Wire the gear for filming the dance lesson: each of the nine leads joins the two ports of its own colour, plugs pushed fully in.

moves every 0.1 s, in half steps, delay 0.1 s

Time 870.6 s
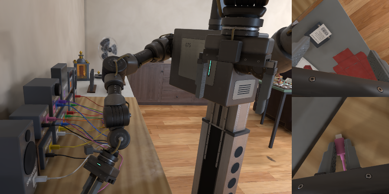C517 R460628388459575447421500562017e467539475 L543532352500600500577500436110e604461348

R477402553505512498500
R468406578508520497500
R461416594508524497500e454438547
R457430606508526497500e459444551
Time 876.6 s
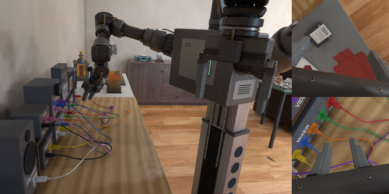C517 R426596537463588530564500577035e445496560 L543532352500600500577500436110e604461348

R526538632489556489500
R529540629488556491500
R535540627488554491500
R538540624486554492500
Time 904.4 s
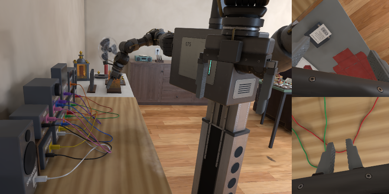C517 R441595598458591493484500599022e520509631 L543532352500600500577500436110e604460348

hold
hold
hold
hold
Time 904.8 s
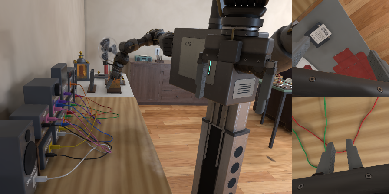C517 R441595598458591493484500599022e520509631 L543532352500600500577500436110e604460348

hold
hold
hold
hold
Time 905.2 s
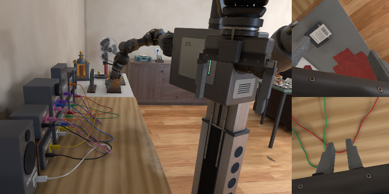C517 R441595598458591493484500599022e520509631 L543532352500600500577500436110e604460348

hold
hold
hold
hold
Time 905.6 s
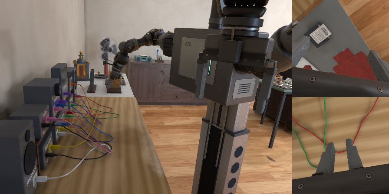C517 R441595598458591493484500599022e520509631 L543532352500600500577500436110e604460348

done
